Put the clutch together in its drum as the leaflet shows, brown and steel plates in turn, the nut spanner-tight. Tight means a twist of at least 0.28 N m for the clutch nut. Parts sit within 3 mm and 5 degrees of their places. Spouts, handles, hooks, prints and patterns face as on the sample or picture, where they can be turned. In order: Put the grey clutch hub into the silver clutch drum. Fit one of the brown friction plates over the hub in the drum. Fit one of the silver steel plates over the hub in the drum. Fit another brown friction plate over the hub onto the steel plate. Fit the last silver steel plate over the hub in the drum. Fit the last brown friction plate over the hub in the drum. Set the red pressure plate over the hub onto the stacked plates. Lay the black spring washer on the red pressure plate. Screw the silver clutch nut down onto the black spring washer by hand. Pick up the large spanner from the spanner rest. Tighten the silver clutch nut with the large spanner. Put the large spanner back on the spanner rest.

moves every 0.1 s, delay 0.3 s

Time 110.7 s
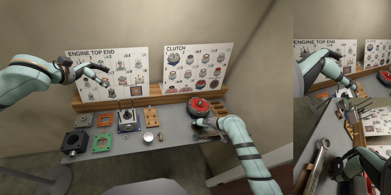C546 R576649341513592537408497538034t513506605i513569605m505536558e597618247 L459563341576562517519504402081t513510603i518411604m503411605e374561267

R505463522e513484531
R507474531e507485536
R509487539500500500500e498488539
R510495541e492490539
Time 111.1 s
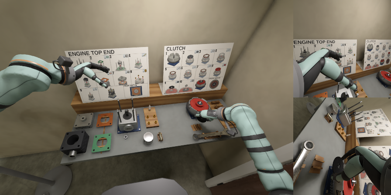C546 R577631344513592537408497538034t513506605i513569605m505536558e604612253 L459563341576562517519504402081t513510603i518411604m503411605e374561267

R509498539e490491536
R507501530e490493528
R505503519
R502503509
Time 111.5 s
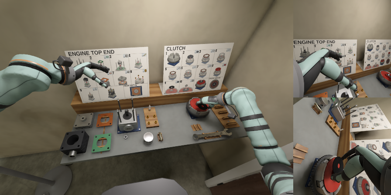C546 R580624358512592536408497538034t513506605i513569605m505536558e604606270 L459563341576562517519504402081t513510603i518411604m503411605e374561266

hold
hold
hold
R500499499
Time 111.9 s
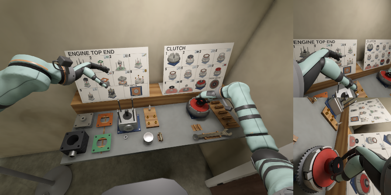C546 R583626370512592537408497538034t513506605i513569605m505536558e601603278 L459563340576562517519504402081t513510603i518411604m503411605e374561266

R500501499499500500500
R499503499497500501500
R499505499
R500507499
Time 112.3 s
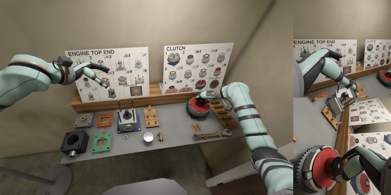C546 R583626371513592537408498538034t513506605i513569605m505536558e601604278 L459563340576562517519504402081t513510603i518411604m503411605e374561266

R500508499
R500506499
R500503499t500502500i500498500
R500500499500500500500t500499500i500499500
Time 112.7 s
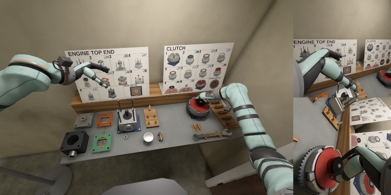C546 R583629370512593534408498538034t513506605i513569605m505536558e600604278 L459563340576562517519504402081t513510603i518411604m503411605e374561266

Ri500501500
Rt500498500i500502500
Rt500498500i500503500
Rt500498500
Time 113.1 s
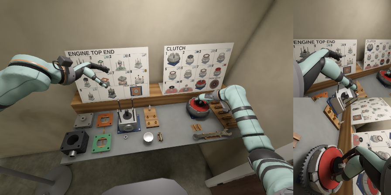C546 R583631371512593534408498538035t513506605i513569605m505536558e599605278 L459563340576562517519504402081t513510603i518411604m503411605e374561266

Ri500504500m500500501
Rt501500500m500500503
Rt501500500
Rt500501500m500500503
Rt499500500
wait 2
R499491497
R496483494t500502500i500498500
R488480489499499501500t500508500i500493500
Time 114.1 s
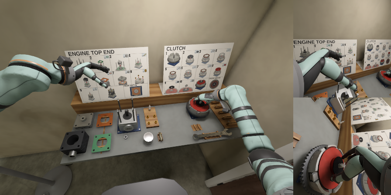C546 R583631371512593534408498538040t512504605i513575605m505536562e599605278 L459563340576562517519504402081t513510603i518411604m503411605e374561266

R478482484498499501500t501511500i500489500
R468489480496498501500t501510500i500489500e499504495
R459496477495498501500t500509500i500495500e495508495
R455499475496498501500t500502500i500495500e494508495
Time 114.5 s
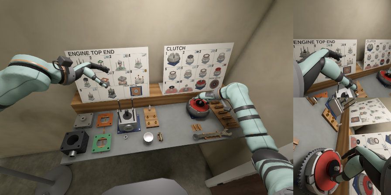C546 R580626368511593534407498538037t512505605i513573606m505536562e601603277 L459563340576562517519504402081t513510603i518411604m503411605e374561266

R455500475496497502500t500502500e493507497
R455500475495497502500t500499500i500498500e492507499
R456500475495497502500t500503499i500496499m500500499e490507502
R456500475495497502500t500502500i500499500m500500501e489507503
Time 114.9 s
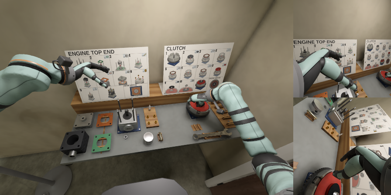C546 R564624358510595529407499536021t513516605i513563606m505536562e601606275 L459563340576562517519504402081t513510603i518411604m503411605e374561266

R455500475495497502500t500503499i500496499m499500500e487506505
R455500475495497501500t500502500m500500499e485506506
R456499475495498501500t500501500i500501500m500501500e483507507
R456499476496498502500m500500501e481507507
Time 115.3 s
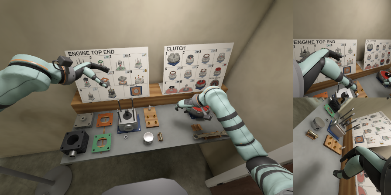C546 R547624349507597523405499532019t513517604i513560605m506536562e597609275 L459563340576562517519504402081t513510603i518411604m503411605e374561266

R455500477496497502500e479507508
R454501479495497502500e474507510
R453503482495497502500e470507511
R452504487496498501500e467505512
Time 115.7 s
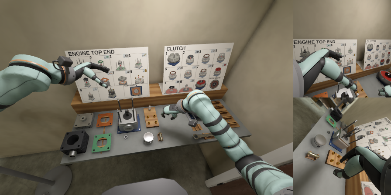C546 R527625338505599516404500529016t513519604i513559605m505537561e589612277 L459563340576562517519504402081t513510603i518411604m503411605e374561266

R451504491496498501500e464504512
R451505493496498502500e462503511
R451506495497498502500e462501509
R451505495497498502500
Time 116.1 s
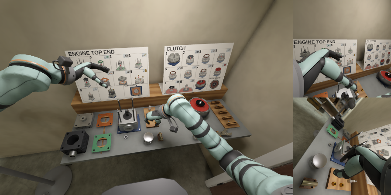C546 R506626329503600509403500525017t513519604i513560605m505536563e577615282 L459563340576562517519504402081t513510603i518411604m503411605e375561266

R454507495497498501500e472491515
R463516496498498501500e486488517
R476525498498499502500e496491513
R489530499e502496506
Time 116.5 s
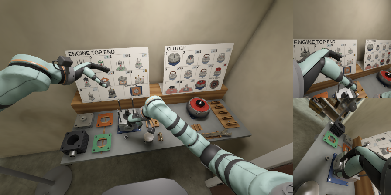C546 R481630326501600503402501522017t513519604i513560605m505536563e560615286 L459563340576562517519504402081t513510603i518411604m503411605e375561266

R499530500500500501500
R502523500
R502515499
R501506499
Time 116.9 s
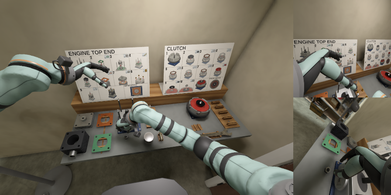C546 R468640324501600500402501520017t513519604i513560605m505536563e556611292 L459563340576562517519504402081t513510603i518411604m503411605e375561266

R501501500
hold
hold
hold
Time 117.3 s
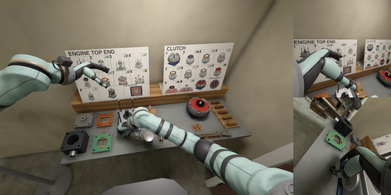C546 R468648325500600500402500520017t513519604i513560605m505536563e556613290 L459563340576562517519504402081t513510603i518411604m503411605e375561266

hold
R502498499
hold
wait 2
R501503499
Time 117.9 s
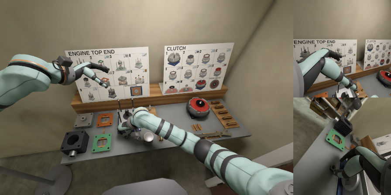C546 R469648325500600500402500520017t513519604i513560605m505536563e557613290 L459563340576562517519504402081t513510603i518411604m503411605e375561266

R501506498
R501508497
R501508496
R501507497
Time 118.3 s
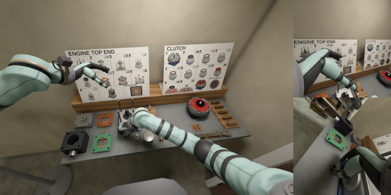C546 R469649325500600500402500520017t513519604i513560605m505536563e557613290 L459563340576562517519504402081t513510603i518411604m503411605e375561266

R501505498
hold
R501500499
hold
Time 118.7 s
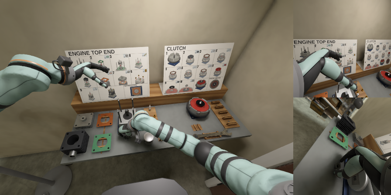C546 R469653324500600500402500520017t513519604i513560605m505536563e557614288 L459563340576562517519504402081t513510603i518411604m503411605e375561266

hold
Rt500502500i500498500
Rt500505500i500496500
hold
Rt500504500i500495500
Rt500504500i500495500
Ri500495500
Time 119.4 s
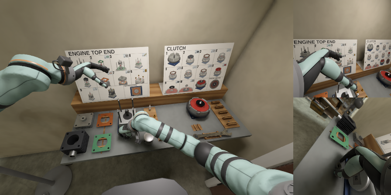C546 R469654324500600500402500520015t513520604i513560605m505536563e557614288 L459563340576562517519504402081t513510603i518411604m503411605e375561266

Rt500503500i501494500
Rt500504500i501494500
Rt500501500i501496499
Rt500505498i501493497m500500498
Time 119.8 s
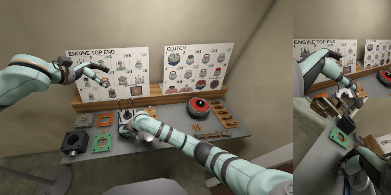C546 R469653324500600500402500520009t513525604i513556606m505536563e557614288 L459563340576562517519504402081t513510603i518411604m503411605e375561266

Rt500510497i501489496m500500497
Rt501511497
Rt501511497m500500497
Rm500500497
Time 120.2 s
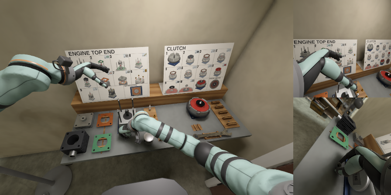C546 R469653324500600500402500520007t513525605i513554606m505536563e557614288 L459563340576562517519504402081t513510603i518411604m503411605e375561266

R501497499
R501491499m500500497
R501482500
R501472500
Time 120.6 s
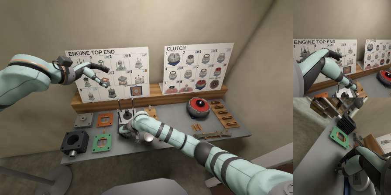C546 R469654324500600500402500520006t513526604i513553605m505536559e557614288 L459563340576562517519504402081t513510603i518411604m503411605e375561266

R504464499m500500498
R514462500
R526465502
R539475504m500501498e531494503
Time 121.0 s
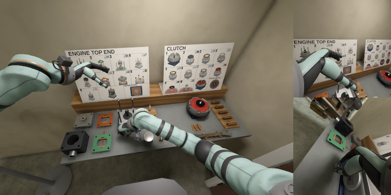C546 R469646324500600500402500520006t513526604i513553605m505536556e557613290 L459563340576562517519504402081t513510603i518411604m503411605e375561266

R549483505e538495497
R553487505e542493494
R553488505
R552488508
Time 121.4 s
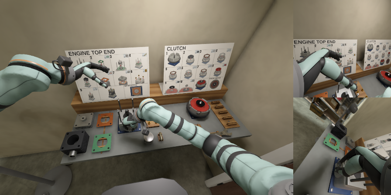C546 R480632325500600500402500520006t513526604i513553605m505537554e567609293 L459563340576562517519504402081t513510603i518411604m503411605e375561266

R551490511
R550492516500498500500e532486492
R549493521500497500500e526486494
R547494524500496499500e520486497
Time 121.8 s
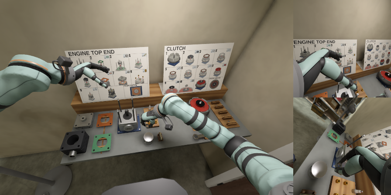C546 R499628327500600500402500520007t513526604i513553605m505538553e585605290 L459563340576562517519504402081t513510603i518411604m503411605e374561266

R545495527500496499500
R544496528500496500500
R544496528500496499500
R544496529500496499500
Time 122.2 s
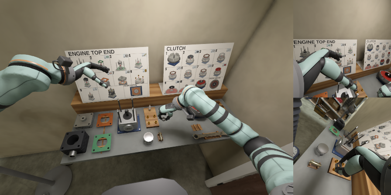C546 R524624337500600500401500516007t513526604i513553605m505538553e598599287 L459563340576562517519504402081t513510603i518411604m503411605e374561266

R544496528500496500500
R544496527500496499500e499489511
R545497525500497499500e496489513
R546498523501497499500
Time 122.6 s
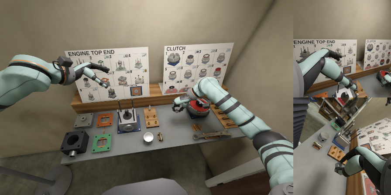C546 R543623351499600500400500509007t513526604i513553605m505538553e602592289 L459563340576562517519504402081t513510603i518411604m503411605e374561266

R547498521501497499500
R546499518500498499500
R542500516500498499500
R530503511
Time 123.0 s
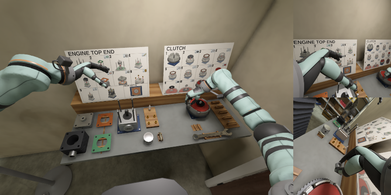C546 R561622361499600499400499504007t513526604i513553605m505538553e602586294 L459563340576562517519504402081t513510603i518411604m503411605e374561266

R517504507
R508502503
hold
hold
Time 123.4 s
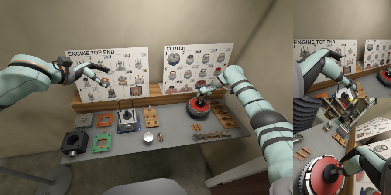C546 R580623369498600500400498501007t513526604i513553605m505538553e598580301 L459563340576562517519504402081t513510603i518411604m503411605e374561266

hold
hold
R498498498
hold
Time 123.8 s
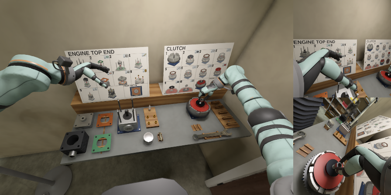C546 R583624371499600500400499501007t513526604i513553605m505538553e597578302 L459563340576562517519504402081t513510603i518411604m503411605e374561266

hold
R499498498
hold
hold
R500502498
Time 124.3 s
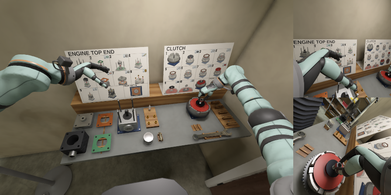C546 R583624371500600500400500501007t513526604i513553605m505538553e597579302 L459563340576562517519504402081t513510603i518411604m503411605e374561266

R500506498
R500506498
R500505498501501500500
R499502498501512500500
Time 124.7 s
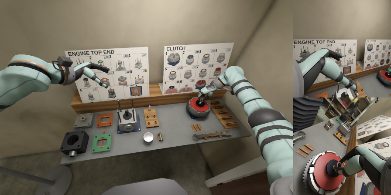C546 R583626371500600500400500501007t513526604i513553605m505538553e597579302 L459563340576562517519504402081t513510603i518411604m503411605e374561266

R499499498500525500500
R500499498500537500500
R499499498500545500500
R499499498500550500500
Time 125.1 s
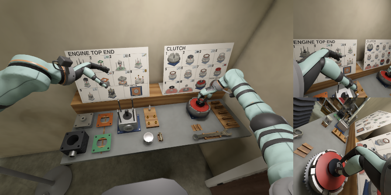C546 R583628370500600500401500514007t513526604i513553605m505538553e599582299 L459563340576562517519504402081t513510603i518411604m503411605e374561266

R499499499501552500500t503511497e518506471
R499499499501553500500
R498499499501553500500
R498499499501553500500
